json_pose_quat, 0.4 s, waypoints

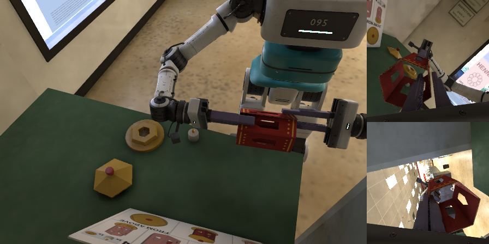R 494 -169 204, 0 100 0, -35 0 -94, 1. L 450 -72 193, 1 -100 0, -60 -1 80, 20. Base. Camera 950 -211 755, -59 -20 -78, -23 97 -6
{"right": {"position": [0.494, -0.169, 0.204], "rotation": [0.696, -0.695, 0.126, 0.129], "gripper": 0.001}, "left": {"position": [0.450, -0.072, 0.193], "rotation": [0.668, 0.672, -0.222, 0.228], "gripper": 0.020}, "base": [0.000, 0.000, 0.000]}

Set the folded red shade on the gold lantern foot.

{"right": {"position": [0.494, -0.204, 0.215], "rotation": [0.650, -0.736, 0.146, 0.121], "gripper": 0.000}, "left": {"position": [0.450, -0.021, 0.194], "rotation": [0.668, 0.673, -0.222, 0.228]}}
